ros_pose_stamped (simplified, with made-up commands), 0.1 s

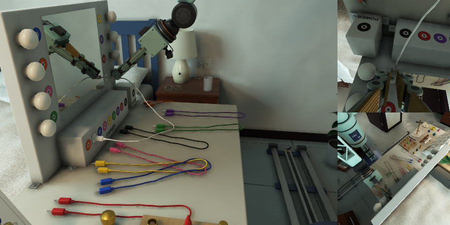R 970 -152 177, 77 0 -64, 0 100 0, 12. Camera 585 869 479, 17 -90 -41, -98 -17 -2
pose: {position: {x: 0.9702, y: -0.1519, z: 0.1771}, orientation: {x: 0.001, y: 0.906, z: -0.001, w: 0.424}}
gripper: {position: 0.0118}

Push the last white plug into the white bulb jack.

pose: {position: {x: 0.9752, y: -0.1522, z: 0.1771}, orientation: {x: 0.002, y: 0.906, z: -0.001, w: 0.424}}
gripper: {position: 0.0001}
